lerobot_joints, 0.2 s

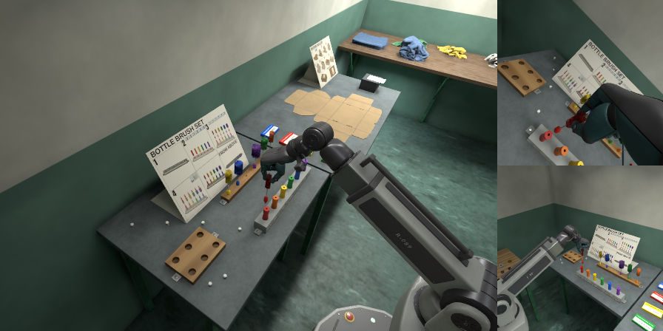R joints 6 114 52 9 -78 -15, 640 -18 236, -1 0 -100, 99 17 -1, 0, tips 15 40 122, 15 65 123, 7 32 71, -8 28 64, -17 31 57. Torso joints 503. Base. Camera 353 583 874, 39 -64 -66, -82 -57 6
{"j1.pos": 6.1, "j2.pos": 113.6, "j3.pos": 51.9, "j4.pos": 9.5, "j5.pos": -78.2, "j6.pos": -14.9, "grip.pos": 0, "thumb_x.pos": 15.4, "thumb_y.pos": 40.0, "thumb_z.pos": 122.0, "index_x.pos": 15.2, "index_y.pos": 65.4, "index_z.pos": 122.6, "middle_x.pos": 7.0, "middle_y.pos": 32.3, "middle_z.pos": 71.5, "ring_x.pos": -7.7, "ring_y.pos": 28.3, "ring_z.pos": 64.3, "little_x.pos": -17.0, "little_y.pos": 30.7, "little_z.pos": 56.7, "t1.pos": 503.4, "forward.pos": 0.0, "left.pos": 0.0, "turn_left.pos": 0.0}

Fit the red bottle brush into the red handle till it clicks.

{"j1.pos": 5.7, "j2.pos": 113.2, "j3.pos": 35.6, "j4.pos": 9.3, "j5.pos": -77.7, "j6.pos": -14.7, "grip.pos": 0, "thumb_x.pos": 19.2, "thumb_y.pos": 68.1, "thumb_z.pos": 107.2, "index_x.pos": 19.0, "index_y.pos": 40.0, "index_z.pos": 114.8, "middle_x.pos": 6.9, "middle_y.pos": 32.1, "middle_z.pos": 70.9, "ring_x.pos": -7.9, "ring_y.pos": 28.4, "ring_z.pos": 62.9, "little_x.pos": -16.5, "little_y.pos": 30.7, "little_z.pos": 57.4, "t1.pos": 503.4, "forward.pos": -0.1, "left.pos": 0.1, "turn_left.pos": 0.0}
